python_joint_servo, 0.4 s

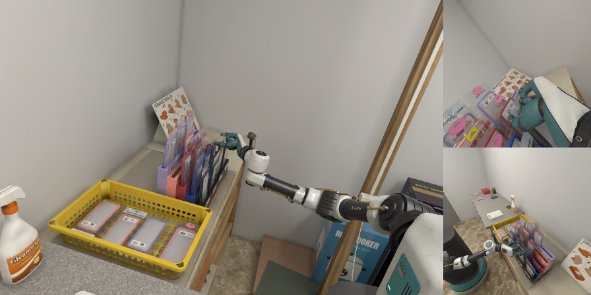R joints 17 53 74 -28 -34 153, 562 -682 1105, 97 -16 -19, -13 -98 17, 40, tips 14 19 124, 21 42 63, 3 106 126, -10 38 59, -21 38 54. Torso joints 341. Base. Camera 433 460 1650, 9 -89 -45, -98 -16 13
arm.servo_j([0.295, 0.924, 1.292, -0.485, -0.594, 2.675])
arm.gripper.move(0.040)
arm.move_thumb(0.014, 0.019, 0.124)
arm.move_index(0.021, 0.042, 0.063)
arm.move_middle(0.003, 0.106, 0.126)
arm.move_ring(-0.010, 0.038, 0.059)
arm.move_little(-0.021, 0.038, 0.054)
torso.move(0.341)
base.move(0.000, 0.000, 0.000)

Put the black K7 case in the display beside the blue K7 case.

arm.servo_j([0.308, 0.922, 1.261, -0.452, -0.572, 2.663])
arm.gripper.move(0.026)
arm.move_thumb(0.013, 0.025, 0.124)
arm.move_index(0.021, 0.042, 0.064)
arm.move_middle(0.003, 0.099, 0.127)
arm.move_little(-0.021, 0.037, 0.054)
